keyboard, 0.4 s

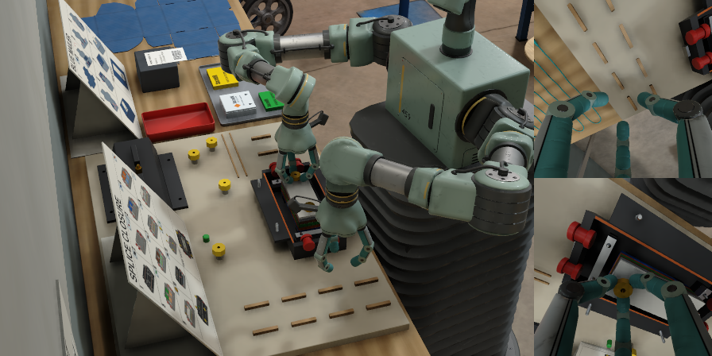R 37 1195 1504, 0 100 0, 23 0 -97, 19, tips 0 -17 146, 16 9 146, -15 9 146. L 113 1122 1152, 0 100 0, -26 0 97, 44, tips 0 30 147, 26 -15 147, -26 -15 147. Base. Camera 1291, -2 62 78, 100 2 0

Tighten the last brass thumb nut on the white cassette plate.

R> z9 thumb 0 -13 4 index 16 9 7 middle -13 10 5 L> x1
